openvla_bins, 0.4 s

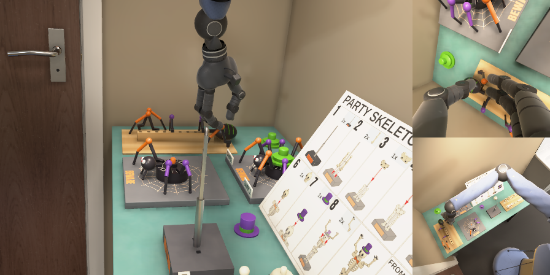R 44 -55 1154, 13 80 59, -83 41 -38, 22, tips 0 -23 176, 15 22 178, -15 21 178. Base. Camera 1276, 8 -92 -37

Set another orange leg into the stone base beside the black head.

129 136 134 128 128 128 37 128 128 128 128 128 128 128 128 128 128 128 128
